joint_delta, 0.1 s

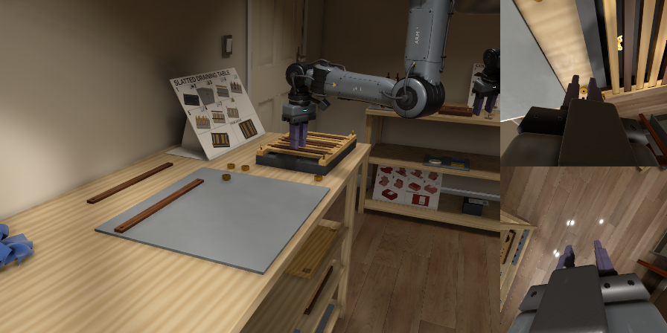R joints -14 8 10 114 -5 -83 3, 408 -378 143, 29 -20 -94, -10 -98 18, 40. L joints -9 -1 21 106 15 -98 -18, 348 394 99, 0 0 -100, 30 -95 0, 19. Torso joints 668. Base. Camera -825 956 469, 89 -31 -32, -33 -94 0

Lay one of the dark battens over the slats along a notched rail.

R500501499500501500501500 L496471604513428500331500
